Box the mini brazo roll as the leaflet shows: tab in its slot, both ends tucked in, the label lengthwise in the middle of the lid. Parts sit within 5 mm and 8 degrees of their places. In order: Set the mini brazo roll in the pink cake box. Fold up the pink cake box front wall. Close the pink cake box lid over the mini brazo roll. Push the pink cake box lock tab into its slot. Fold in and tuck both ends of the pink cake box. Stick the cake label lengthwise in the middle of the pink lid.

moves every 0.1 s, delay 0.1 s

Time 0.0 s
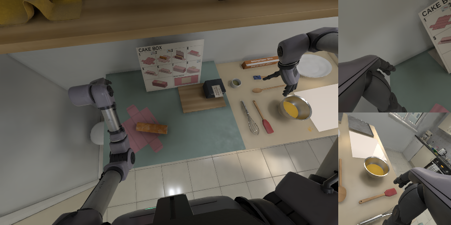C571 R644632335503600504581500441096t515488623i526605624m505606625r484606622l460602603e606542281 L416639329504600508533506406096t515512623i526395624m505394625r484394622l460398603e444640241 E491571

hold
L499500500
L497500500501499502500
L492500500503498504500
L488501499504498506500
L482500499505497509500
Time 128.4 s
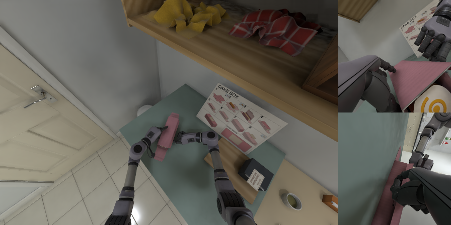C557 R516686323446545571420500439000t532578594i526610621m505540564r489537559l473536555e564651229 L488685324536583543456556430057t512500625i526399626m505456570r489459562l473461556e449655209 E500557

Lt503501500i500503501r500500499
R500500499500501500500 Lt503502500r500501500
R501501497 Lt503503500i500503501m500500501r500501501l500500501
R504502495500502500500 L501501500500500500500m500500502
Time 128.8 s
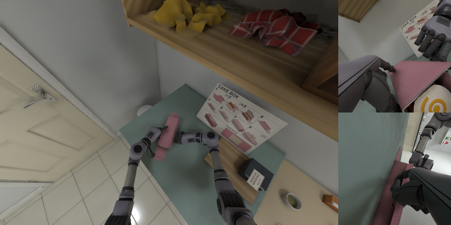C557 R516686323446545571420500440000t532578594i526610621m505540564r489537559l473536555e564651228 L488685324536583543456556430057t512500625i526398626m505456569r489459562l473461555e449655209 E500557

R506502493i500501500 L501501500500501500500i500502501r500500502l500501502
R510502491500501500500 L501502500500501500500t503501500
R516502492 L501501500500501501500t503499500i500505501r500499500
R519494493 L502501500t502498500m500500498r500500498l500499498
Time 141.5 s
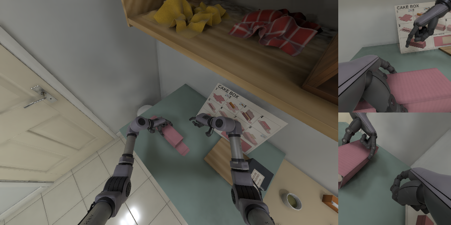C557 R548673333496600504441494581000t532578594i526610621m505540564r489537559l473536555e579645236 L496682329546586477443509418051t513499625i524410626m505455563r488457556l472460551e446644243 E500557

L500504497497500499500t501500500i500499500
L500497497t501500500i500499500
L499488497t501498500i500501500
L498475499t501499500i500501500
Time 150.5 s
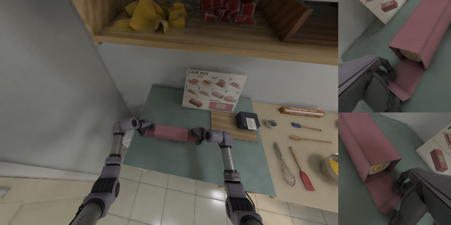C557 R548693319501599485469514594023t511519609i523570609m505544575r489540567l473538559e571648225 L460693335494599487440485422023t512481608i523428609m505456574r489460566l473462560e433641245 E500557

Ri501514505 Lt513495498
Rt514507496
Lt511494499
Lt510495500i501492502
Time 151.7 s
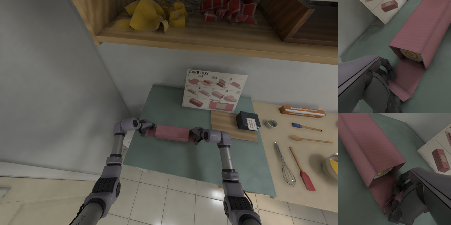C557 R546694319500599484471515594003t515534604i522559604m505544572r489540564l473538557e569648226 L461694334494599485440485421020t512480608i523432607m505456573r489460565l473462559e434641245 E500557

Rt500488502i501516505 Lt504491498i500501502m500500497r500500497l500500498
R501505497499500500500i501514505 Lt503501501i500493505m500500497r500500497l500500498
Rt501498501i501513505 Lt503505502i501491505m500500497r500500497l500500498
Rt501501500i501513505 Lt503506502i501491504m500500497r500499497l500500498
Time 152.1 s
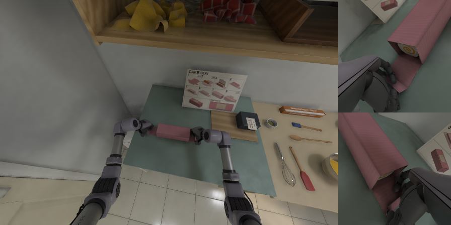C557 R547693319500599485471514595028t514514609i523570608m505544574r489540566l473538560e570648225 L461694334494599485441485421003t513467606i522442605m505456569r489460561l473462556e434641245 E500557

Rt501503500 Lt503506502i501492503m500500497r500499497l500499498
Rt502504499i501512505 Lt503505501m500500497
Rt502505499 Li500494502m500500499r500499500
Rt502505499 L500503498t502503500m500500502r500500502l500500501
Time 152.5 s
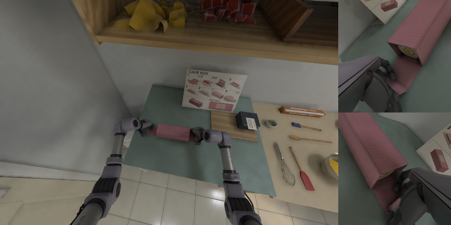C557 R547693319500599485471514595028t515515609i523572608m505544574r489540566l473538560e570648225 L461694334494599485441485421014t514475608i523435607m505456565r488459558l473461553e434641245 E500557

Rt502505499i501512505 Li500495502m500500504r500500503l500500502
Rt501505499 Li500496503m500501507r500501506l500501505
Rt501505499i501511506 Lt500502501i501493504m500500506r500501506l500501505
Li501492504m500500505r500501505l500501504
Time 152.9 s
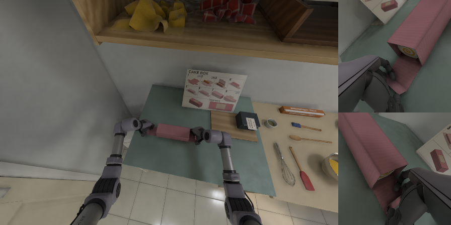C557 R547693319499599485470514595024t516519608i523572609m505544574r489540566l473538560e570648225 L462694334495599486441485421017t516478608i523434607m505456569r489459561l473462556e434641245 E500557

Li501490504
Rt500501500i501512505 Li501489504
Rt500500501 Li501489504
R499507499496502500500 L500504499497499500500i501489504
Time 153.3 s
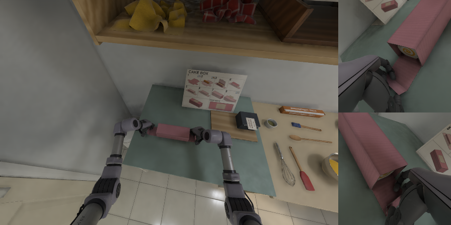C557 R547693319499599486471514595021t516522608i523572609m505544574r489540566l473538560e570648225 L462694334495599486441485421020t516480609i523432608m505456574r489460566l473463560e434641245 E500557

R499507499492504503500 L500504499493496499500
R499507499491505504500i501513505 L501504499490495498500i501489505
R498507499491506504500 L502504499490494497500i501489505
R497507499492506505500i501514505 L503504498492494497500i501488505
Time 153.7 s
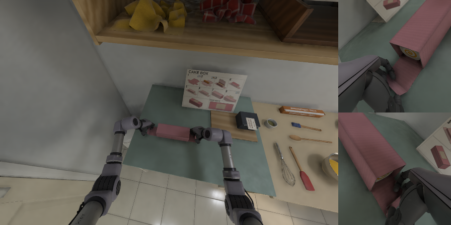C557 R546693319494598480474518595021t516521609i523571609m505544574r489540566l473538560e570647228 L462693334498598478444481419021t516480609i523430608m505456574r489460566l473463560e434640248 E500557

R496507498494505505500i501515505 L503504497494495496500
R495506498497504505500t500499500 L503504497496496495500
R495506498499504505500t500499500i501515505 L502504496498496495500i501490504
R497506497499504504500 L502504497499497497500
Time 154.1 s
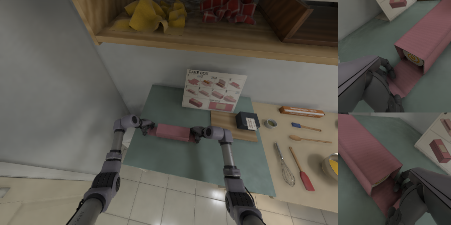C557 R545692320484596475480521596022t516521609i523572610m505544574r489540566l473538560e571646229 L464693334507595471449478417022t516480609i523427610m505456574r489460566l473463560e433638250 E500557

hold
Ri501512503
Ri501511503 Li501493503
Rt500501500i501510503
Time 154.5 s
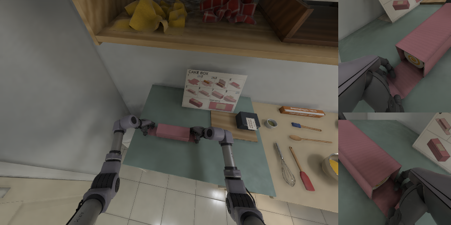C557 R544692320479595477482520596024t516520608i523575611m505544574r489540566l473538560e572646228 L464693334511595471451480415023t516480609i523425610m505456574r489460566l473463560e433639249 E500557

R499507498500501500500i501509503 L500503498500502501500i501494503
R501508500503502501500 L500500500503505501500i500495502
R502508500505502502500i501509503 L499498502506507502500
R503508500506501502500i501509503 L497496505508509503500i500497501
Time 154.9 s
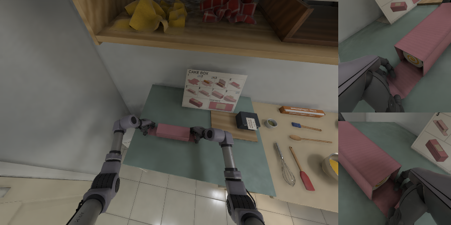C557 R544693320477596481484515597023t516520608i523574610m505544574r489540566l473538560e572647227 L464692334509596474447482417025t516480609i524423612m505456574r489460566l473463560e433639249 E500557

R503508499506501501500 L495496506510511503500i500501500
R502508499505501500500i501508503 L494498506510511503500i500505498
R502508498504500501500 L494501505510510502500i500506498
R502508499503500500500 L495503504511509500500i500504498
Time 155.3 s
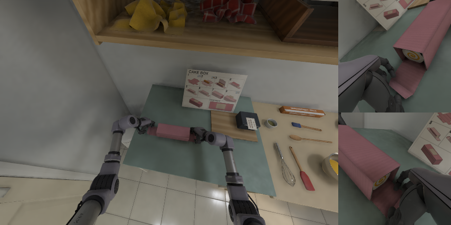C557 R544693321475596491484505599023t516521608i523574610m505544574r489540566l473538560e573648223 L462691337501599488435492425024t516480609i523425611m505456574r489460566l473463560e432639248 E500557

R501508499i501506504 L497506502510507498500
Rt498500501 L500508500509505496500
R501508498499500500500i500505503 L503507499506502497500
R501508498i500505503 L505506498502499499500
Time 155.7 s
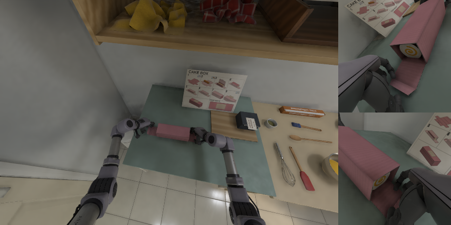C557 R544693321475597494484502599024t517520607i523574610m505544574r489540566l473538560e573648221 L461694339505600502428505431022t516479609i523428610m505456574r489460566l473463560e430641245 E500557

Ri500504503 L507504499500497500500
Rt497500501 L507504498498497501500
L506504498498496501500
Ri500504503 L504504498498495501500
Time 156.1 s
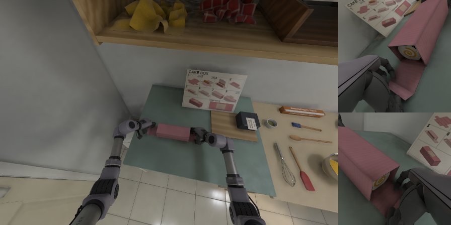C557 R544693321474596494484502599024t516520607i523573610m505544574r489540566l473538560e574648221 L464694339504600502430504428022t515480608i523428609m505456574r489460566l473463560e432642244 E500557

Ri501504502 Lt501499500
Rt498501501 L503504497t502498500
Ri500504502 L503504497499499500500
Ri500503502 Li500498502
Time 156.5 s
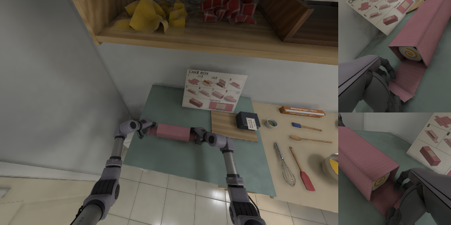C557 R544693321474596494484502599024t515520607i523573610m505544574r489540566l473538560e574648221 L464694339503600501433503426022t514481608i523429609m505456574r489460566l473463560e433642243 E500557

Lt503498501
L503504498499498500500
L504504498498494500500t504497500i500497502
L505504498496493500500t504497500
Ri500502501 L506504498494494500500i500496502
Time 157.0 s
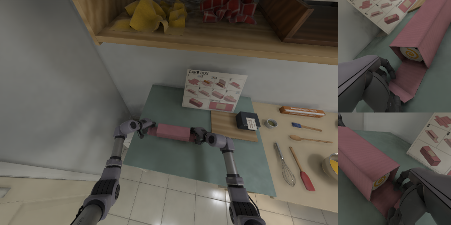C557 R544693322474596494485502599024t515520607i523573610m505544574r489540566l473538560e574648221 L464694339503600500436502423023t514481608i523429609m505456574r489460566l473463560e433642243 E500557

Rt498502501 L507504498491495499500t505496500
L508504497489495499500t506496500
Rt499502501 L507504497491496499500t507496500
L507505496t507495500i500495502
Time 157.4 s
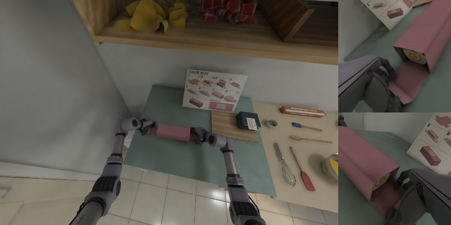C557 R544694322474596494485502599024t514520607i523573610m505544574r489540566l473538560e574648221 L465694339504599489441494419023t513481609i523429609m505456574r489460566l473463560e434640247 E500557

Rt500502501i500501501 L506505496498499500500t508495500
Rt501502501
L506506496t508494500
Rt502502501i500500501 Li500496502
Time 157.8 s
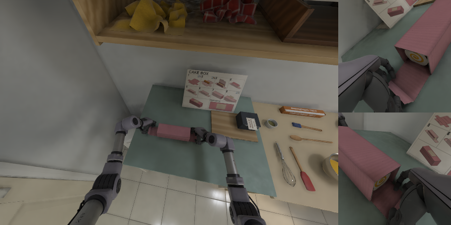C557 R544694322475597494484502599024t514520606i523574610m505544574r489540566l473538560e574648221 L465694339504599486442491419023t514481608i523428609m505456574r489460566l473463560e434639249 E500557

Lt508494500
Rt502503502 L507506495500497499500t508493500
Ri500500502 L507507495500496497500t508493500
Rt502503502 L508507494499495496500
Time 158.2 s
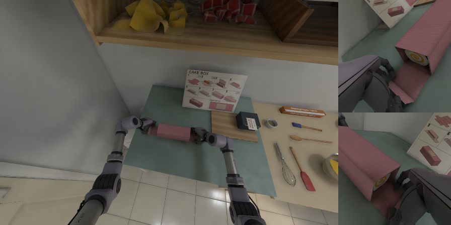C557 R544694322475597494484502599023t515520606i523573610m505544574r489540566l473538560e574648221 L465693339505599487443492419024t515481608i523427610m505456574r489460566l473463560e434640248 E500557

Ri500500501 L510507494497495497500t508492500
Ri500500501 L511507493495496497500i500498501
L509506494494496499500i500499501
L505505495494497500500t504496500i500498502
